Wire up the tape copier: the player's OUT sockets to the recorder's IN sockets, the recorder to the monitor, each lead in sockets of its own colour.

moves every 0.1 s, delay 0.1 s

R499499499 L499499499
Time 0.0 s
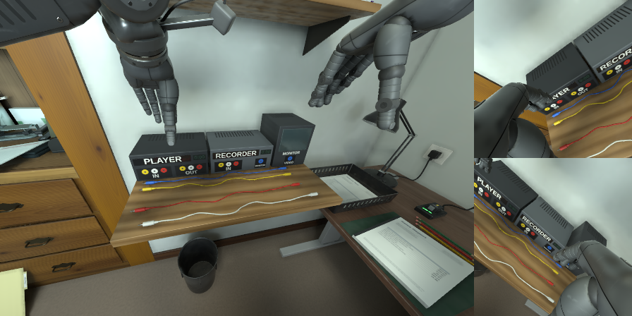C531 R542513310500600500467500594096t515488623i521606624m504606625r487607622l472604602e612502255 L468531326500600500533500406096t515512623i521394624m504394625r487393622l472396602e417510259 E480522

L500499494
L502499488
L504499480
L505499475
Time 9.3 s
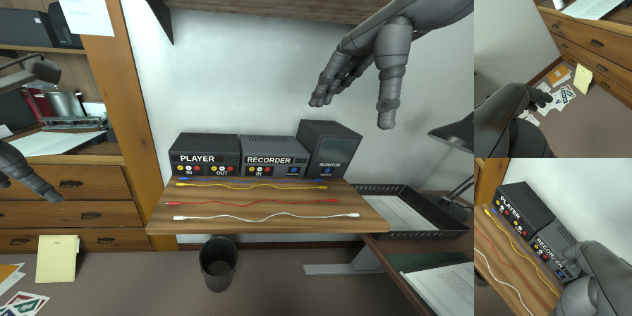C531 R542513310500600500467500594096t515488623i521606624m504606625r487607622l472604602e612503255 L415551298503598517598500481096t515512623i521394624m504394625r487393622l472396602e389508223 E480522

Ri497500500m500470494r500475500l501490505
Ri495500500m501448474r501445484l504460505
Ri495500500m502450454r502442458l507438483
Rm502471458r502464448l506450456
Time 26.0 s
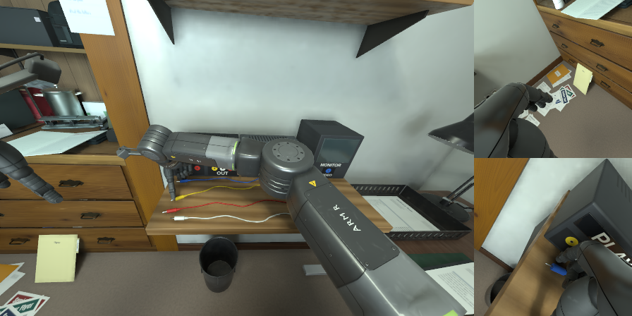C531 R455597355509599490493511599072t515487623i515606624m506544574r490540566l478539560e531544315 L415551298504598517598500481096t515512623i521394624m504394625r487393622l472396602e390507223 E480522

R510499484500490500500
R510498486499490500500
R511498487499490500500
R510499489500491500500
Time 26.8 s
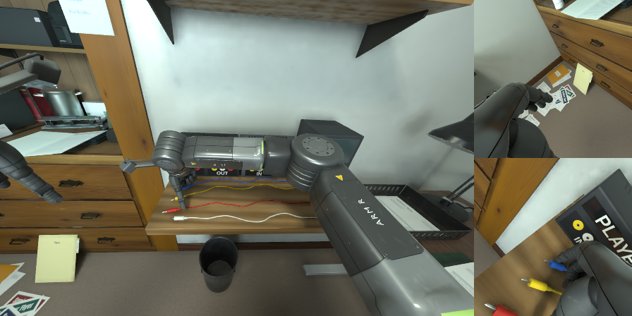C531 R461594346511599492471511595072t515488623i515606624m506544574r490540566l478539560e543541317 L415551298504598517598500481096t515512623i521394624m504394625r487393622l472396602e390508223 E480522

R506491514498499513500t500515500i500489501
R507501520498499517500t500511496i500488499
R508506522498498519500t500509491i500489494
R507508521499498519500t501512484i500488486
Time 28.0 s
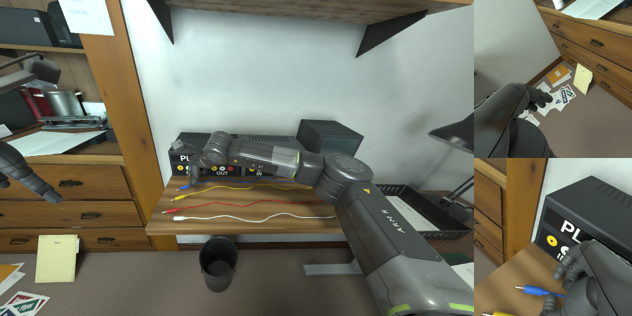C531 R463595361468594488465500594009t517530606i518564608m506543574r490540566l478539560e564554320 L415551298504598517598500481096t515512623i521394624m504394625r487393622l472396602e390508223 E480522

Rt500500499i501492497m500500499r500500499l500500499
Rt500499500i500499500m500501500r500499500l501500500
Rt500497500i499505501m500500501r500500501
R500497498500500499500t499491500i498513501m500500501r500500501
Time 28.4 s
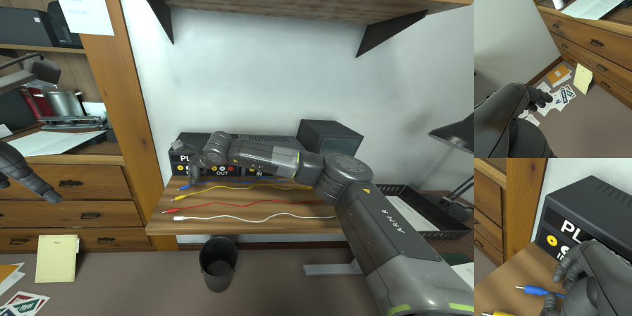C531 R463595361468594488465500594008t517529606i518561607m506544574r490540566l479539559e564554320 L415551298503598517598500481096t515512623i521394624m504394625r487393622l472396602e390508223 E480522

R500496497500500497500t498487501i498516500
R499495495500500494500t498485508i498517508
R498495494500500493500t498485514i498517516
R497494493500500491500t499486515i499513515
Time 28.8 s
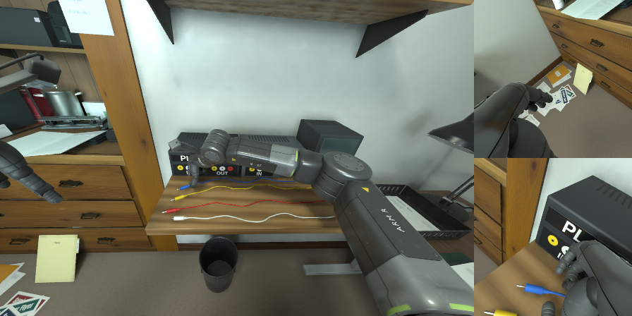C531 R463594360473596488465502594033t515514612i515581614m506544575r490540566l479539560e561552320 L415551298503598517598500481096t515512623i521394624m504394625r487393622l472396602e389508223 E480522

R497494493500500490500t501492509i500506508
R496493492500501490500t501496504
R496494492500501489500t500499501
R497493492500500489500
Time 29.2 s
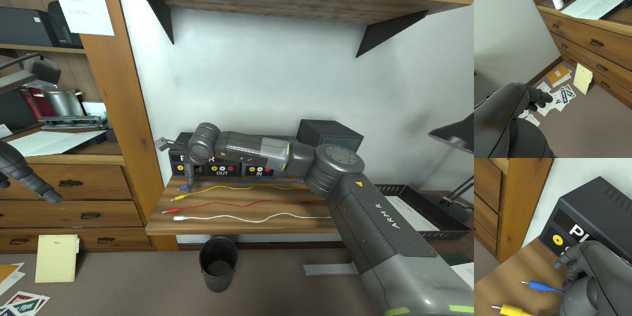C531 R462592357486598488466507594049t516503624i515591625m506544575r490540566l479539560e553547320 L415551298503598517598500481096t515512623i521394624m504394625r487393622l472396602e390508223 E480522

R497493492500500489500
R497493492500500490500
R497494492500501490500
R498495493500501491500
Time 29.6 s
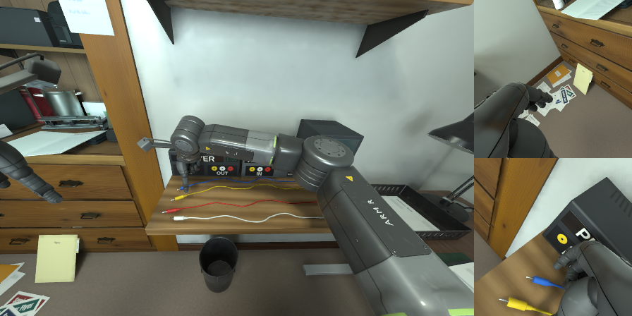C531 R461590354501599488468512594050t515503624i515591625m506544575r490540566l479539560e545543318 L415551298503598517598500481096t515512623i521394624m504394625r487393622l472396602e390508223 E480522

R498495494500500493500
R499497495500500494500
R500497497500500496500
R500498498
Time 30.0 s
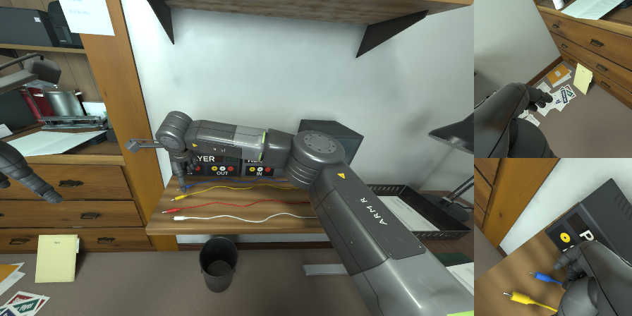C531 R460589352512599488470515594050t515503624i515591625m506544575r490540566l479539560e540540317 L415551298504598517598500481096t515512623i521394624m504394625r487393622l472396602e390508223 E480522

hold
R501499499
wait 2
R501508499
R502516499501500499500
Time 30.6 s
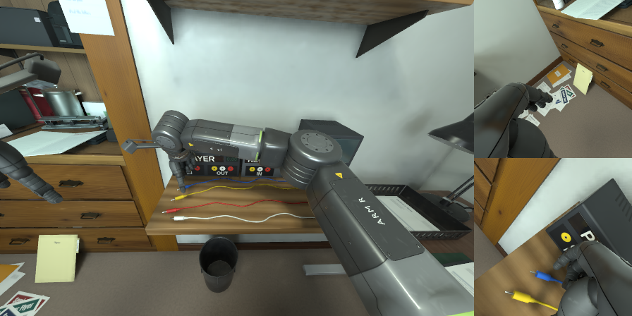C531 R460588352512598488470516594050t515503624i515591625m506544575r490540566l479539560e540541317 L415551298504598517598500481096t515512623i521394624m504394625r487393622l472396602e390508223 E480522

R502520499
R502516499
R503510497500498500500
R506503495500495501500
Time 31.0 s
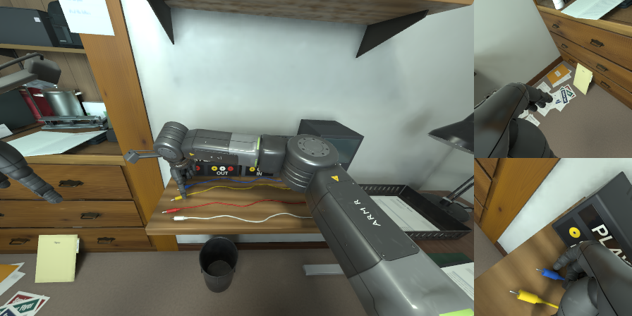C531 R460595352513598488470515594050t515503624i515591625m506544575r490540566l479539560e540543317 L415551298504598517598500481096t515512623i521394624m504394625r487393622l472396602e390508223 E480522

R508499493500493501500
R509498492500493500500
R508498493500493500500
R507497494500494500500
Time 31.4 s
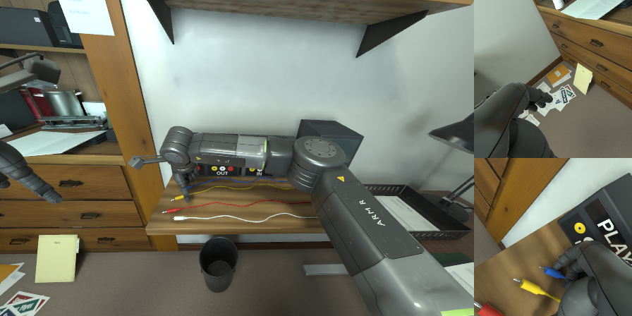C531 R463596349514598490462515591050t515503624i515591625m506544575r490540566l479539560e545544318 L415551298504598517598500481096t515512623i521394624m504394625r487393622l472396602e390508223 E480522

R505489497
R502481499499498501500t500501499i500498497
R502481504499497505500t500506494i500492488
R503489508498495509500t501511486i501488483
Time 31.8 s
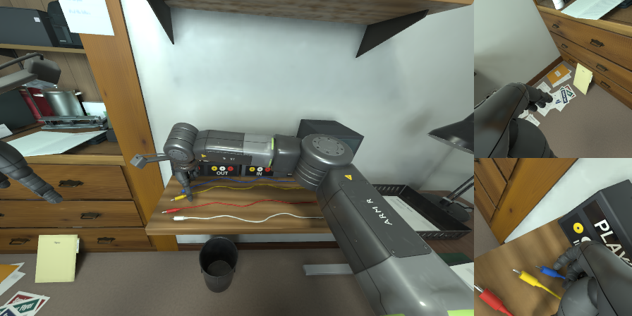C531 R464592348513599490456515589047t515504623i515588624m506544575r490540566l479539560e548542318 L415551298504598517598500481096t515512623i521394624m504394625r487393622l472396602e390508223 E480522

R505498512497494513500t501511484i501490486
R505503514496493515500t501510489i501490494
R505506515496492516500t501511495i501490499
R505506514496492516500t501510498i502488500
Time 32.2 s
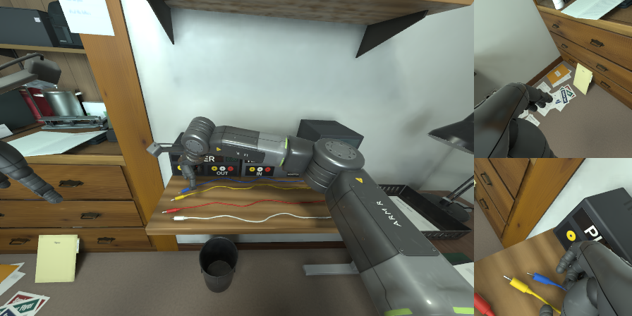C531 R465591353499599487448511585028t516517608i516575608m506544575r490540566l479539560e555546319 L415551298504598517598500481096t515512623i521394624m504394625r487393622l472396602e390508223 E480522

R505506513496493515500t501510499i501495500
R504506512497493514500i501495500
R503505510498494511500t500504500i500496500
R503503507498496508500t499500500i500497499r500500499
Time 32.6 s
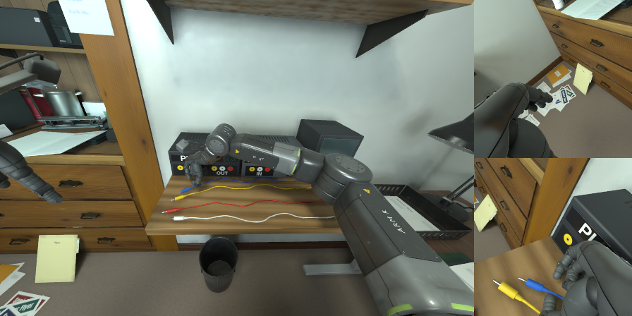C531 R466594359479596480436502577010t517529606i518564608m506543575r490540566l479539560e565557320 L415551298504598517598500481096t515512623i521394624m504394625r487393622l472396602e389508223 E480522

R502500504t500504497i501490495m500500498r500500498l500500498
R501499501500499502500t500501500i500499500m500500499r500500499l499500500
R500499499t501503499i500497499l499500500
R500499499500500500500t500500501i499504502m500500501r500500501l500500501
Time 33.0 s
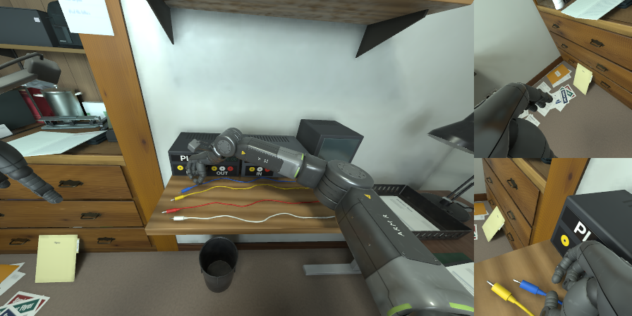C531 R466595360474594478434500576003t517532605i519558606m506543573r490540565l479539559e566559320 L415551298503598517598500481096t515512623i521394624m504394625r487393622l472396602e389508223 E480522

Rt500500501
Rl501500501
R497502495
R490506489499501500500
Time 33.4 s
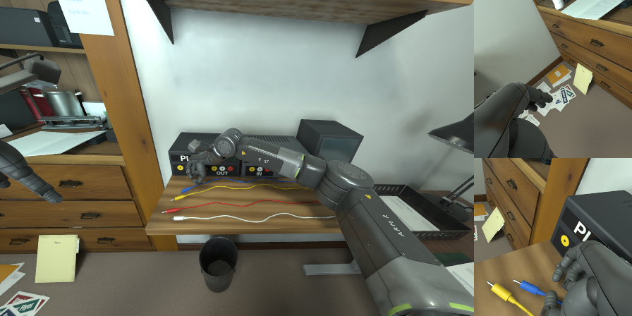C531 R466595360474594478435499576005t517532606i518562608m506543574r490540566l479539560e566559320 L415551298503598517598500481096t515512623i521394624m504394625r487393622l472396602e389508223 E480522

R487512486
R489515488500501500500
R494515493
R498513496
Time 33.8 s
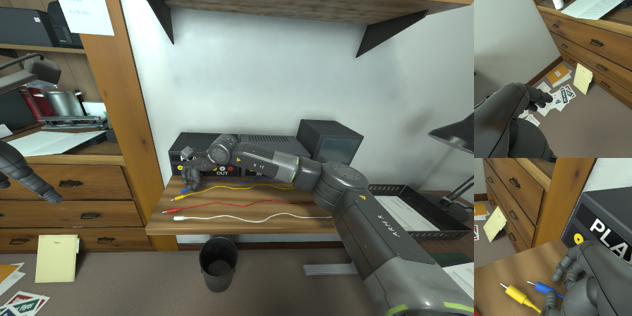C531 R462599356474594478436500576005t517532607i518562608m506543574r490540566l479539560e564560320 L415551298504598517598500481096t515512623i521394624m504394625r487393622l472396602e390508223 E480522

R500509498
hold
hold
Rt500502500i500498500
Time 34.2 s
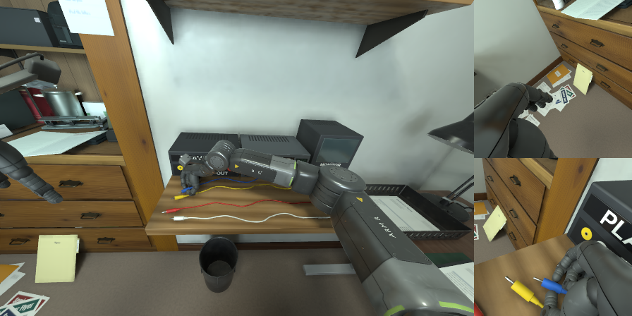C531 R461603355473594478436500577005t517533606i518562608m506543574r490540566l479539560e564562320 L415551298503598517598500481096t515512623i521394624m504394625r487393622l472396602e389508223 E480522

Rt500505500i500495500
hold
Ri501495500
Rt500500499i500498499l500500499
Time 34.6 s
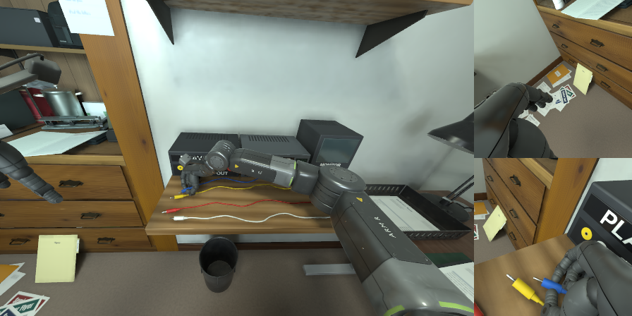C531 R461603355474594478436500577001t518535606i518559608m506543574r490540566l479539560e564562320 L415551298503598517598500481096t515512623i521394624m504394625r487393622l472396602e389508223 E480522

Rt500504497i501494497m500500497r500500498l500500498
Rt501509495i502491495r500500497l501500497
R501501499m500500497r500500497
Rm500500497r500500497l501500497
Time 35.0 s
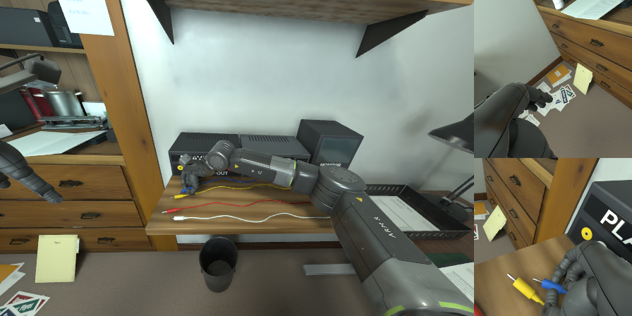C531 R461603355474594478436500577000t518536605i519557607m506543571r490540564l479539558e564562320 L415551298504598517598500481096t515512623i521394624m504394625r487393622l472396602e390508223 E480522

Ri501492496m500500497r500500497
Rm500500497r500500497l500500498
Rm500500497r500500497l500500498
hold
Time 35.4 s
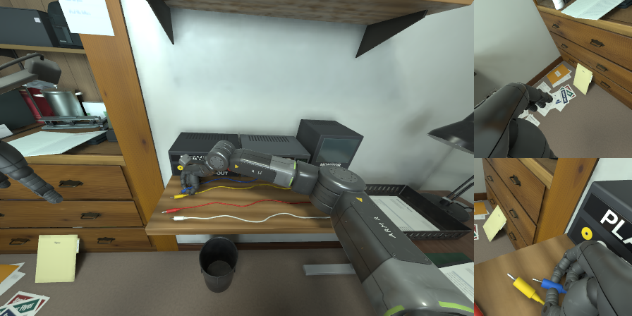C531 R461603355473594478436500577000t518536605i519557607m506543568r490540561l479539555e564562320 L415551298503598517598500481096t515512623i521394624m504394625r487393622l472396602e390508223 E480522

Rt501509496m500500497r500501497l500501498
R501498499t501513493i502488493
R501494499t502516491i503485491m500501498
R501487499499503500500t502514492i502487492m500501498r499501499l500501499
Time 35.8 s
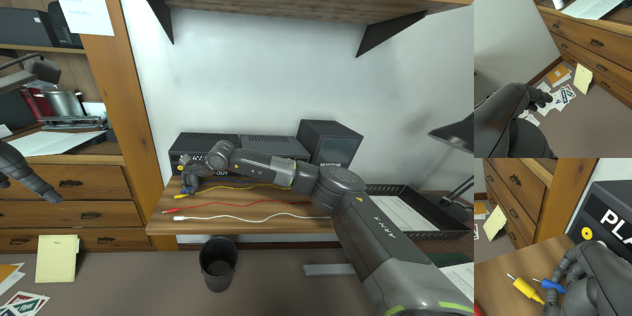C531 R461603355474594478436500577000t518536605i519557607m506544564r491540557l479540552e564562320 L415551298504598517598500481096t515512623i521394624m504394625r487393622l472396602e389508223 E480522

R501480498499507500500t501510495i501491495
R503476496498510501500t501507497i501493497m500501499r500501499l500501499
R507474495498512501500r500501499l500501499
R513472495497515501500r500502499
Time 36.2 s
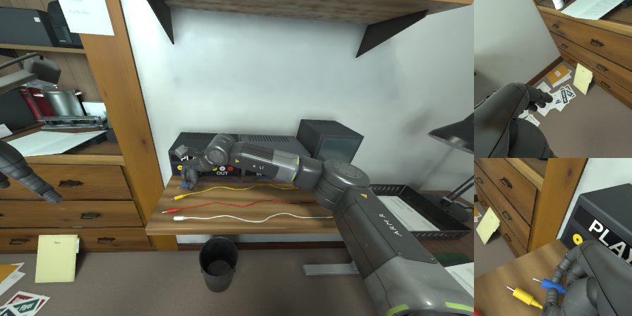C531 R462594354470593479446502584000t517536606i518557608m506545563r490542556l478541551e565557320 L415551298504598517598500481096t515512623i521394624m504394625r487393622l472396602e390508223 E480522

R518470495496517501500
R521469494496519501500e515479496
R522467494496520501500e515478495
R522467494496520501500t501508496i502492495e512479495
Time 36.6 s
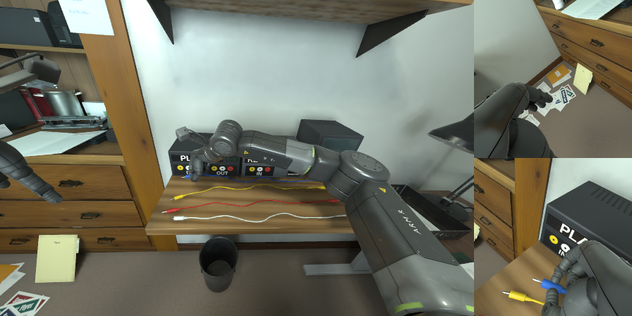C531 R468583353464592482466505594000t517536606i518557608m506545563r490543556l478542551e570552319 L415551298504598517598500481096t515512623i521394624m504394625r487393622l472396602e389508222 E480522

R522468494496519501500
R522468494496520501500t501507497i501493496
R522468494495520501500t501508496i501492496
R523469494495519502500t501510495i501490495
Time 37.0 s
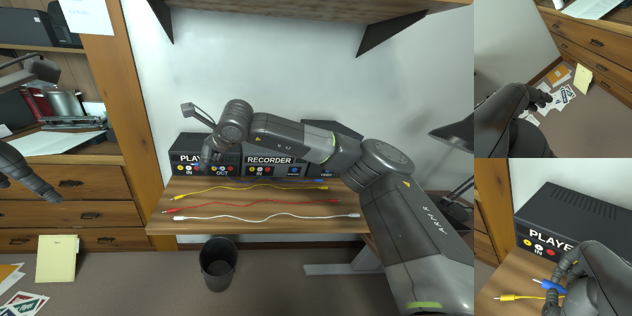C531 R478569350458590489497511599000t517536606i519557608m506545563r490543556l478542551e575542316 L415551298504598517598500481096t515512623i521394624m504394625r487393622l472396602e389508223 E480522

R526471495496519502500t501508496i501492496
R529475496496519501500i501493496
R532479497496520501500
R535483498496520501500t502509495i502491495
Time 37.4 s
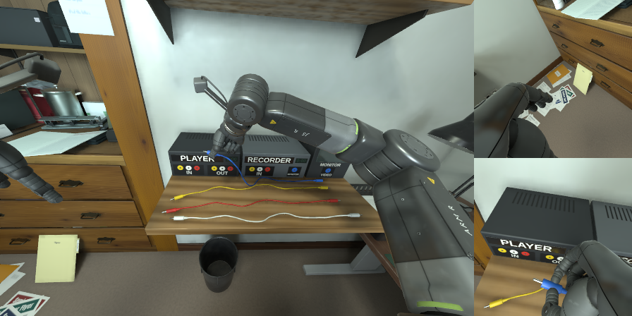C531 R487560349454588495521516596000t517536606i518557608m506545563r490543556l478542551e579537314 L415551298503598517598500481096t515512623i521394624m504394625r487393622l472396602e389508223 E480522

R539487498496519501500t501511494i502490494
R543490499495519501500t502513493i503488493
R547494501495520501500t501511494i502489494
R549496502496520501500t502512493i503488493e526500487
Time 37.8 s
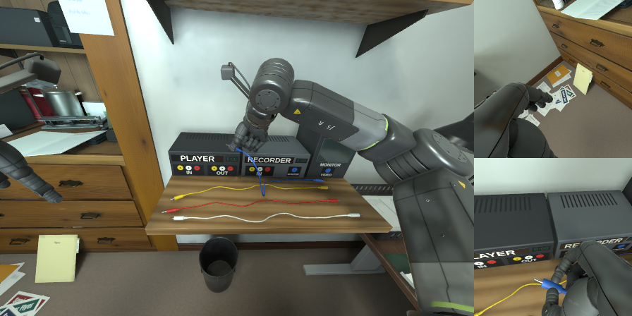C531 R506555350451587504549523584000t517536606i518557608m506545563r490543556l478542551e589535309 L415551298504598517598500481096t515512623i521394624m504394625r487393622l472396602e389508223 E480522

R551498502496519500500t501511494i502490494e527502486
R552499502496519500500t501510495i502491495e527503485
R551499502496520501500t501508496i502492496
R550499502496520501500t501507497i501493497
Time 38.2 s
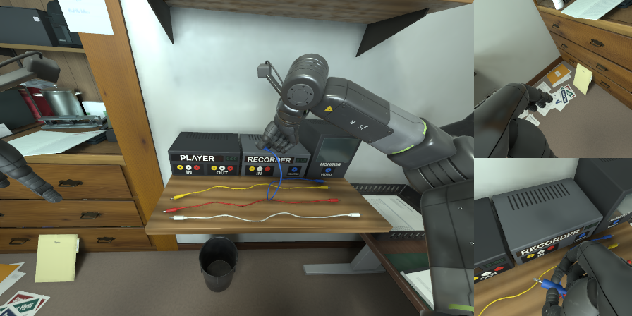C531 R525554351452587512568528568000t517536606i519557608m506545563r490543556l478542551e598536304 L415551298503598517598500481096t515512623i521394624m504394625r487393622l472396602e389508223 E480522

R550499502495520501500t501508496i501492496e522502484
R551501502495520501500i501493496e523500481
R551504503496520501500e521502482
R547514504496518501500e518510486
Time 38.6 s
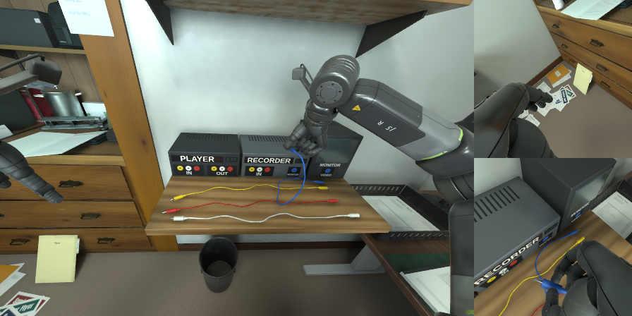C531 R548556353455587520585534542000t517536606i519557608m506545563r490543556l478542551e609537296 L415551298503598517598500481096t515512623i521394624m504394625r487393622l472396602e389508223 E480522

R542526506497517501500
R534539507497514500500
R522548508498510500500
R513552508499507500500
